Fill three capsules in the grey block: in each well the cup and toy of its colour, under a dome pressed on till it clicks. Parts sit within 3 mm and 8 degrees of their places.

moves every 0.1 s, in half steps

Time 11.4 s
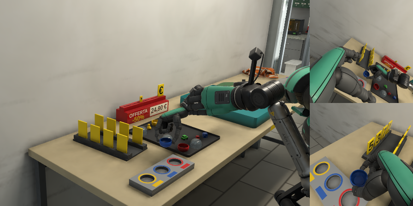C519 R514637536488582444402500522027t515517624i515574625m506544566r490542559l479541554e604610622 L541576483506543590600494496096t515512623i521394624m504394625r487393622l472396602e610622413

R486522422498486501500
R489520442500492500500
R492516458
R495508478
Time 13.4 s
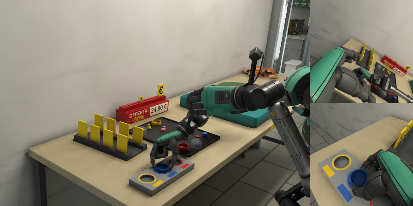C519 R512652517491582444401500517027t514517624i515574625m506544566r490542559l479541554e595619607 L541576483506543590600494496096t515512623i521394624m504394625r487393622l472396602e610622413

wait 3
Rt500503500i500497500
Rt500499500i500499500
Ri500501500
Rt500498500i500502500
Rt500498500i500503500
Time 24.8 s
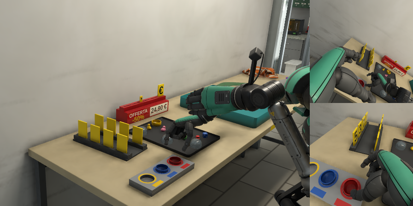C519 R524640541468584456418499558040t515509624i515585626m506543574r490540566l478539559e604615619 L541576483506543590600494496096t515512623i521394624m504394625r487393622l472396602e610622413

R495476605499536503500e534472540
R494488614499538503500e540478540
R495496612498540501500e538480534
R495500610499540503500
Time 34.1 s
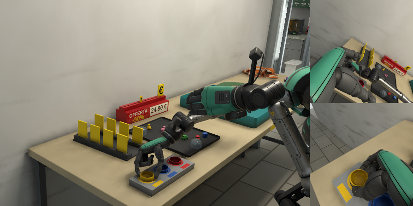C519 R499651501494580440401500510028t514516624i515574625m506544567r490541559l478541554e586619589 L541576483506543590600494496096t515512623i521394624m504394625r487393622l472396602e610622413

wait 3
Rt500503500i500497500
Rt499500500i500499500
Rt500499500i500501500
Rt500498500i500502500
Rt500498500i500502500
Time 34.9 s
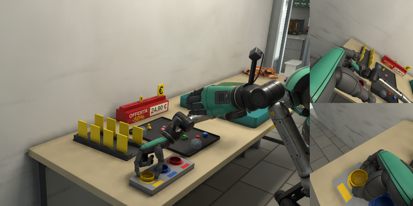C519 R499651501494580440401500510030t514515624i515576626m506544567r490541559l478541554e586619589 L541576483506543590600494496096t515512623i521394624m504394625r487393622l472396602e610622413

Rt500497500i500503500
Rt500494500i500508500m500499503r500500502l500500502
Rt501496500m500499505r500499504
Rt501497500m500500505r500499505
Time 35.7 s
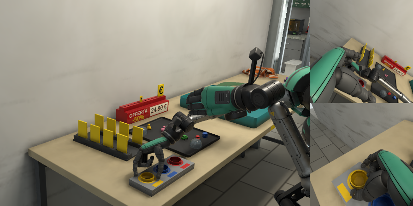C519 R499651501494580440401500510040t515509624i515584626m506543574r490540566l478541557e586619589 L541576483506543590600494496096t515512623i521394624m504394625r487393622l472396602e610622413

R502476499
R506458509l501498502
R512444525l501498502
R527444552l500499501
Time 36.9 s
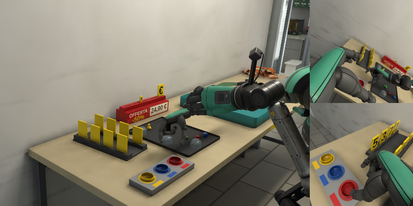C519 R521638542494582443401500510040t515509624i515584626m506543574r490540566l478539560e608610625 L541576483506543590600494495096t515512623i521394624m504394625r487393622l472396602e610622413

R556500601504498499500
R556500601
R556498601503498501500
R555498599503498501500
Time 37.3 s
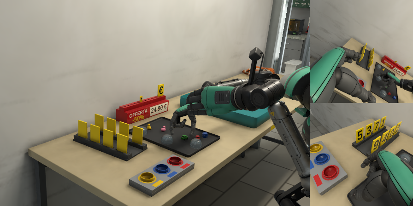C519 R532638562494583445400499510040t515509624i515584626m506543574r490540566l478539560e626600637 L541576483506543590600494495096t515512623i521394624m504394625r487393622l472396602e610622413

R555498599504498499500
R553500599
R554500601504500499500
R555502599e582434501
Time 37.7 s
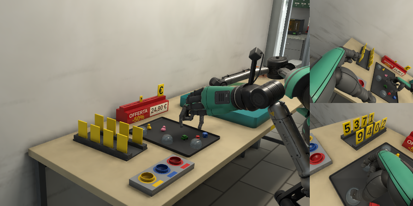C519 R543638583494585447400500510040t515509624i515584626m506543574r490540566l478539560e644585641 L541576483506543590600494495096t515512623i521394624m504394625r487393622l472396602e610622413

R554506597
R549508590502498499500
R544510582
R536512563
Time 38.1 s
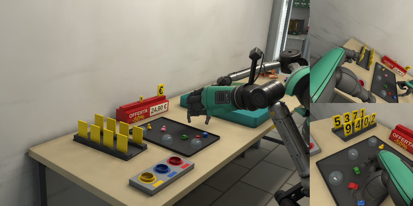C519 R552640600495585448400500509040t515509624i515584626m506543574r490540566l478539560e658576640 L541576483506543590600494495096t515512623i521394624m504394625r487393622l472396602e610622413

R526512548
R516508530
hold
R503500503
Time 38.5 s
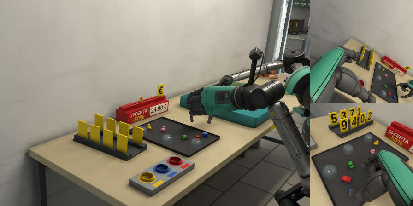C519 R555642605495585448400500509040t515509624i515584626m506543574r490540566l478539560e662576640 L541576483506543590600494496096t515512623i521394624m504394625r487393622l472396602e610622413

hold
hold
R496504489t500506500i500495500
R493512477500496500500t500511500i500490500
R490520465500492500500t500512500i500489500
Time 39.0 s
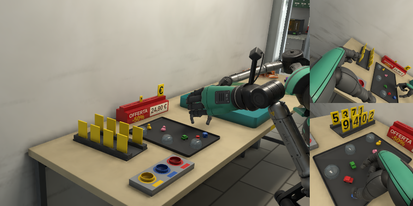C519 R554643602496585448400500507030t515516624i515578626m506543574r490540566l478539560e660576640 L541576483506543590600494496096t515512623i521394624m504394625r487393622l472396602e610622413

R489524461500490500500t500510500i500488500
R490528463502490499500t500508500i500494500
R490530470500490500500t500502500i500494500
R494530479500492500500t500502500
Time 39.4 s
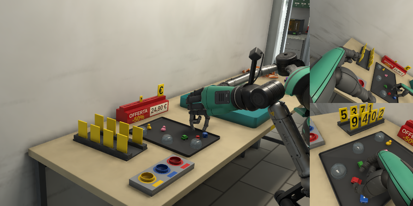C519 R553649596500585447400500500017t515524624i515569626m506543574r490540566l478539560e655579641 L541576483506543590600494496096t515512623i521394624m504394625r487393622l472396602e610622413

R495528487500494500500i500495499
R499526492500496500500t501505499i501493498m500500498r500500497l501500498
R499522496t500501500i500499500m500500501r500500499l501500500
R500516500t500501500i500502500m500500501r500500501
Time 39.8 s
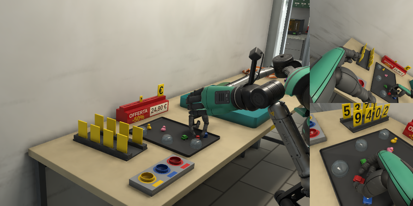C519 R552654594501585447400500498012t515526624i515565625m506543573r490540565l479539559e652582641 L541576483506543590600494496096t515512623i521394624m504394625r487393622l472396602e610622413

R501512502r500500501l500500501
Rr500500501
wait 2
Rt500503500i500499500
Rt500505500i500497500
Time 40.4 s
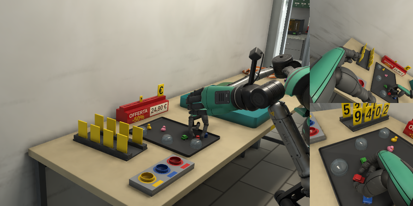C519 R552655594501585447400500498013t515527624i515566625m506543574r490540566l479539560e651582641 L541576483506543590600494496096t515512623i521394624m504394625r487393622l472396602e610622413

hold
Rt500504500i500497500
Rt500504500i500497500
Rt500504500i500497500
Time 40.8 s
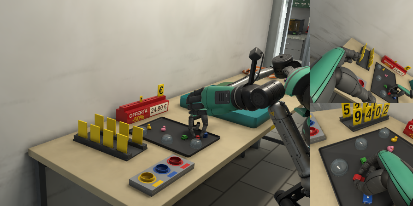C519 R552655594501585447400500498006t515533624i516563625m506543574r490540566l479539560e651582641 L541576483506543590600494496096t515512623i521394624m504394625r487393622l472396602e610622413

Rt500504500i500497500
Rt499504500i500497500
Rt499502500i500496500
Rt500501499i500499499m500500499r500500499l500500499
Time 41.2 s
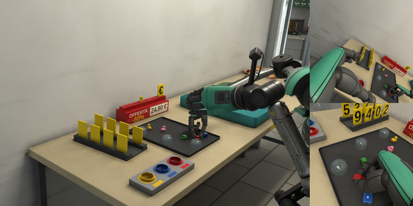C519 R552655594501585447400500498003t515535625i515561626m506543574r490540566l479539560e651582641 L541576483506543590600494496096t515512623i521394624m504394625r487393622l472396602e610622413

R500498500i500499499m500500498r500500498
R500484500l500500498
R499468496t500502500m500500498
R495446487r500500499
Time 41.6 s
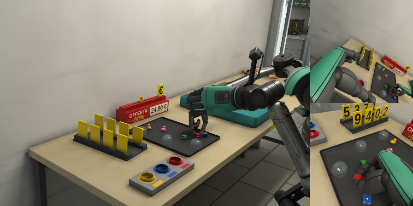C519 R552651594501585447400500498003t515534624i515561625m506544572r490540564l479539558e652581641 L541576483506543590600494496096t515512623i521394624m504394625r487393622l472396602e610622413

R486432471
R472434447i500499500m500500499
R460450421
R451470405
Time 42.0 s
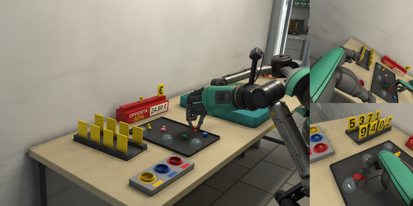C519 R546640582501585448400500498003t515535625i515562625m506544571r490540564l479539558e648582641 L541576483506543590600494496096t515512623i521394624m504394625r487393622l472396602e610622413

R448484402i500498500
R447494401
R447498401
R449498400t501503499e407560468
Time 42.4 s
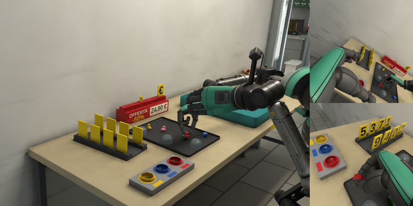C519 R535638562502585448400500497003t515535625i515561626m506544571r490540564l479539558e631596639 L541576483506543590600494496096t515512623i521394624m504394625r487393622l472396602e610622413

R450498404
R456498412
R461502425
R471500443
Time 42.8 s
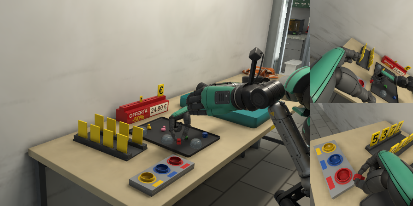C519 R527638545502585448400500497002t516535624i515562626m506544571r490540564l479539558e615605631 L541576483506543590600494496096t515512623i521394624m504394625r487393622l472396602e610622413

R479500459
R489498478
R497500493
hold
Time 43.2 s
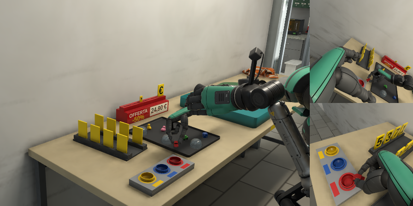C519 R525638541501585448400500498002t516535624i515562626m506544571r490540564l479539558e610607627 L541576483506543590600494496096t515512623i521394624m504394625r487393622l472396602e610622413

hold
hold
R499504487
R498510475
R500518461
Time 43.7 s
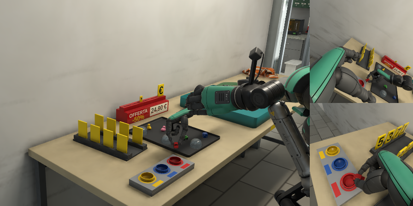C519 R525639539501585448400500497002t516535624i515562626m506544571r490540564l479539558e609608626 L541576483506543590600494496096t515512623i521394624m504394625r487393622l472396602e610622413

R499524460t499501500i500497499
R499532466
R500534478
R501530491
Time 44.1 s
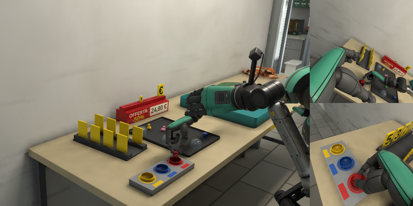C519 R524645533501585448400500497003t515534625i515561625m506544571r490540564l479539558e606612622 L541576483506543590600494496096t515512623i521394624m504394625r487393622l472396602e610622413

R501526497t501503499
R500520500
R500514500
hold
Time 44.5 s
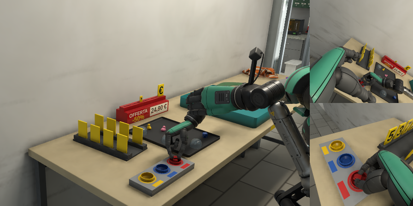C519 R524649532501585448400500498002t515535624i515561625m506544571r490540564l479539558e606614622 L541576483506543590600494496096t515512623i521394624m504394625r487393622l472396602e610622413

hold
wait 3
Rt500501500i500499500
Rt499500500i500499500
Rt500499500i500501500
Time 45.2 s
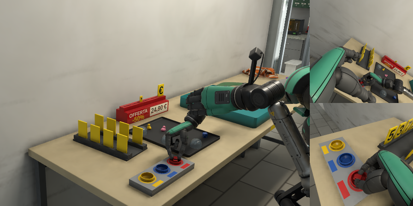C519 R524650532501585448400500498003t515534624i515561626m506544571r490540564l479539558e606614622 L541576483506543590600494496096t515512623i521394624m504394625r487393622l472396602e610622413

Rt500498500i500502500
hold
hold
Rt500498500m500500501r500500501l500500501
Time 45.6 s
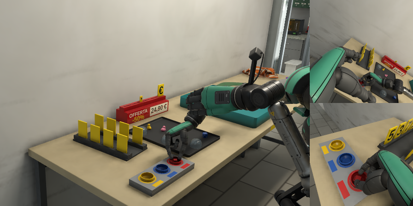C519 R524650532501585448400500498007t515532624i515563626m507544572r490540564l478539558e606614622 L541576483506543590600494496096t515512623i521394624m504394625r487393622l472396602e610622413

Rm500500502r500500502
Rl500500502
R500498500m500500502
R500490500e497490503
R500474500
R496458512507498501500
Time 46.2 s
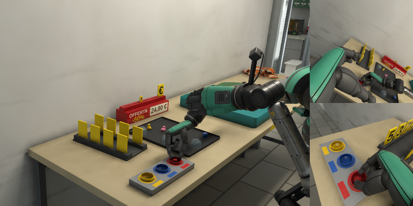C519 R524648532501585448400500498007t515531624i515563626m507544574r490540566l478539560e606612622 L541576483506543590600494496096t515512623i521394624m504394625r487393622l472396602e610622413

R491444532517494504500
R484446556526490507500
R479462575533488508500
R478480584538488508500
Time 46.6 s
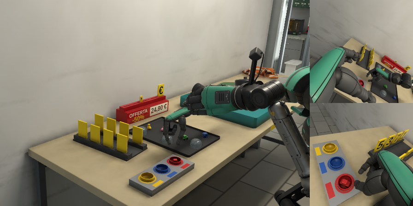C519 R521639543500593462400496492007t515531624i515563626m507544574r490540566l478539560e605607624 L541576483506543590600494496096t515512623i521394624m504394625r487393622l472396602e610622413

R478492584538486508500
R478496580538486508500
R479498577539486510500
R480498575539488510500e506480509
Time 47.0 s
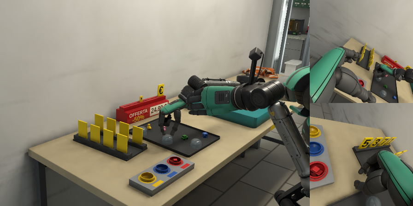C519 R517638560496599487402494481007t515531624i515563626m507544574r490540566l478539560e607603626 L541576483506543590600494496096t515512623i521394624m504394625r487393622l472396602e610622413

R480500575539488510500
R480498575538488508500
R480500575538488508500
R480500575538486508500
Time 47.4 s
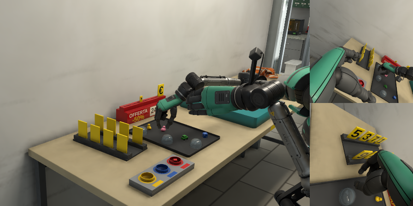C519 R512638576490599513405494471007t515531624i515563626m507544574r490540566l478539560e608600628 L541576483506543590600494496096t515512623i521394624m504394625r487393622l472396602e610622413

R479502577539486510500
R479500582539486510500
R478502584539488510500
R479502586536488509500
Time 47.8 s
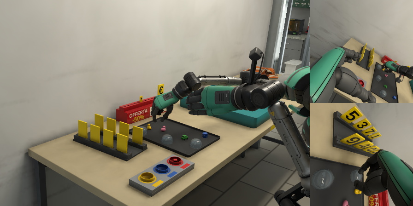C519 R507638593481591537408496460007t515531624i515563626m507544574r490540566l478539560e611600630 L541576483506543590600494496096t515512623i521394624m504394625r487393622l472396602e610622413

R480502584532490509500
R482500572524492506500
R486500555514496503500
R491500536
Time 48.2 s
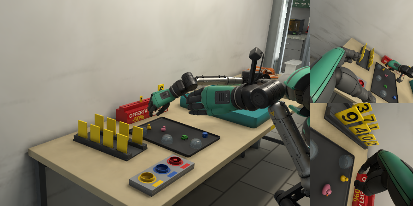C519 R503638608474582551411500455007t515531624i515563626m507544574r490540566l478539560e613599631 L541576483506543590600494496096t515512623i521394624m504394625r487393622l472396602e610622413

R496500517e503492503
hold
hold
hold
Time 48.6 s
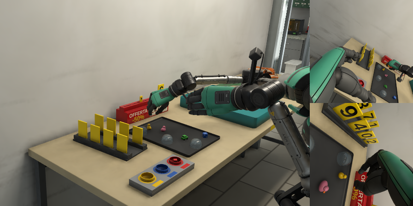C519 R503638610474582551411500455007t515531624i515563626m507544574r490540566l478539560e613598632 L541576483506543590600494496096t515512623i521394624m504394625r487393622l472396602e610622413

R494510507t500497500i499502500
R486522514500498500500
R480538521
R479544522500496500500i500501500
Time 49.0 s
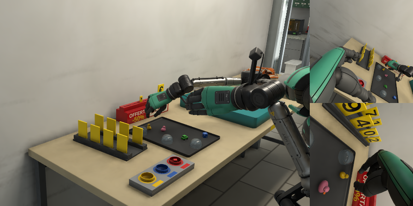C519 R500643613474582551411500454011t515528624i515565626m507544574r490540566l478539560e612599631 L541576483506543590600494496096t515512623i521394624m504394625r487393622l472396602e610622413

R481544518
R488540513501498502500
R494536507501498502500
R499528503
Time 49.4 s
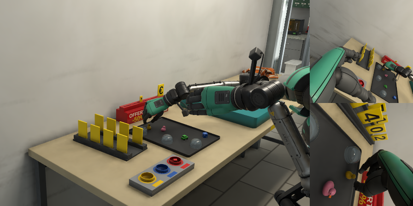C519 R497651615473582550412500452011t515528624i515565626m507544574r490540566l478539560e611602630 L541576483506543590600494496096t515512623i521394624m504394625r487393622l472396602e610622413

R500522500
R500514500
R500506500
hold
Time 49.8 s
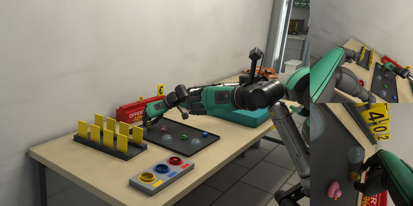C519 R497654615473582550412500452011t515528624i515565626m507544574r490540566l478539560e611603629 L541576483506543590600494496096t515512623i521394624m504394625r487393622l472396602e610622413

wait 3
Rt500503500i500497500
Rt500505500i500494500
Rt500505500
Rt500505500i501494500
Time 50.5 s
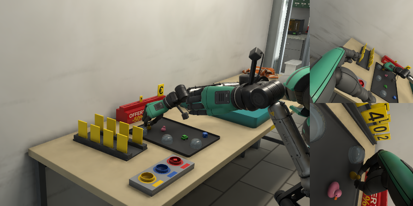C519 R497654615473582550412500452004t515533624i515560626m507544574r490540566l478539560e611603629 L541576483506543590600494496096t515512623i521394624m504394625r487393622l472396602e610622413

Rt500505500i501494500
Ri501494500
Rt500502499i500497499
Rm500500499r500500499l501500499
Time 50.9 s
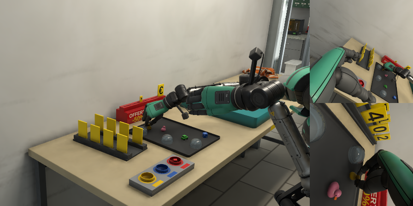C519 R497654615472582550412500452001t515534625i516557626m507544574r490540566l478539560e611603629 L541576483506543590600494496096t515512623i521394624m504394625r487393622l472396602e610622413

R500498500t501502499
R500486500m500500498
R501468497500498500500
R501442493500496500500
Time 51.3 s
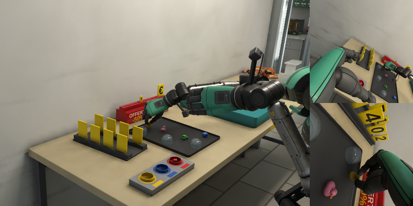C519 R497650615472582550412500452002t515534624i516557626m507544572r490540565l479539559e611602630 L541576483506543590600494496096t515512623i521394624m504394625r487393622l472396602e610622413

R503424481500492500500
R504416462500488500500
R505416438500484500500
R508428417500484500500e484480491
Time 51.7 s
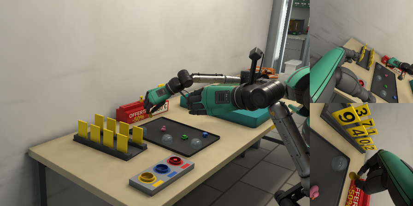C519 R498634606468582548417500444002t515534624i516557626m507544572r490540565l479539559e611599630 L541576483506543590600494496096t515512623i521394624m504394625r487393622l472396602e610622413

R509442404499484498500
R508458397499482498500
R509472393500480500500
R508480391500480500500
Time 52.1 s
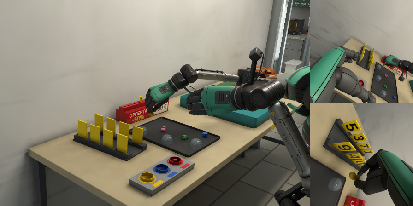C519 R500626585462582543425500434002t515534624i516557626m507544572r490540565l479539559e606597627 L541576483506543590600494496096t515512623i521394624m504394625r487393622l472396602e610622413

R509484389500482500500
R509490389500480500500e465498471
R509494389500480500500
R510498390498480501500
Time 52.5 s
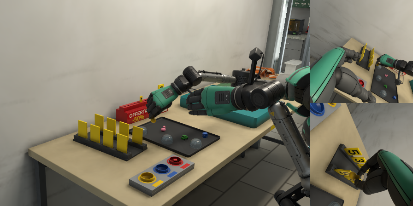C519 R501624563457582538434500425002t515534624i516557626m507544572r490540565l479539559e599597621 L541576483506543590600494496096t515512623i521394624m504394625r487393622l472396602e610622413

R509498389498480501500
R509500389500480500500
R509500389499480498500
R510500390499480498500e465500450
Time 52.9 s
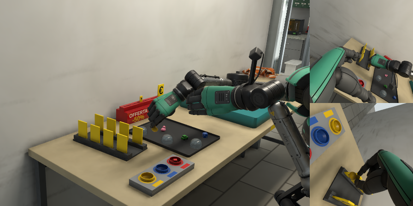C519 R503624540452582531445500416002t515534624i516557626m507544572r490540565l479539559e591599612 L541576483506543590600494496096t515512623i521394624m504394625r487393622l472396602e610622413

R510500390498480501500e465498445
R510504390499482503500e465500441
R510512390500482500500e466504436
R509524393500484500500
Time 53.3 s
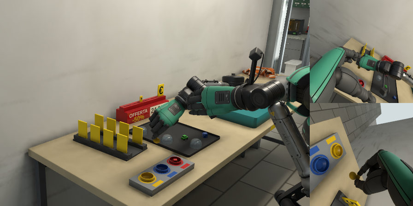C519 R505626518449582525456500410002t515534624i516557626m507544572r490540565l479539559e584599600 L541576483506543590600494496096t515512623i521394624m504394625r487393622l472396602e610622413

R507536400500484500500
R507544415498486501500
R507544432498490501500
R507538452498494501500
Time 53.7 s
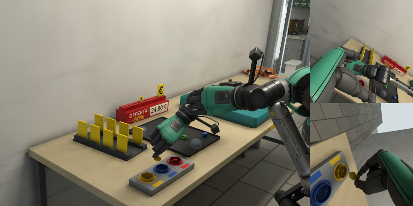C519 R506634502447582521464500407002t515534624i516557626m507544572r490540565l479539559e581602589 L541576483506543590600494496096t515512623i521394624m504394625r487393622l472396602e610622413

R504530466
R501516482
hold
hold
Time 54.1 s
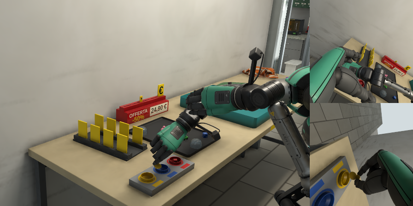C519 R506637498447582520464500407002t515534624i516557626m507544572r490540565l479539559e580604585 L541576483506543590600494496096t515512623i521394624m504394625r487393622l472396602e610622413

hold
hold
hold
R488508503
R476516505
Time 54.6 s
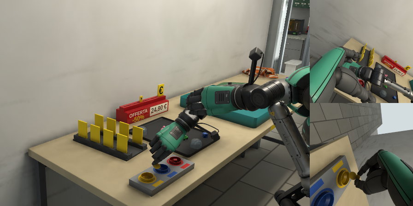C519 R505638499447582520464500407002t515534624i516557626m507544572r490540565l479539559e580604585 L541576483506543590600494496096t515512623i521394624m504394625r487393622l472396602e610622413

R468526506
R468532506
R474536506
R484534504
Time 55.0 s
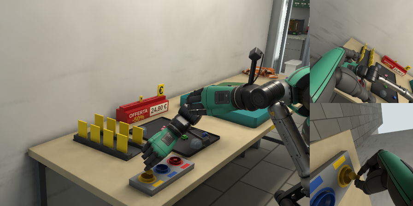C519 R499644500447582520464500407002t515534624i516557626m507544572r490540565l479539559e580607583 L541576483506543590600494496096t515512623i521394624m504394625r487393622l472396602e610622413

R492530501501500502500
R498528501
R500520500
R500512500
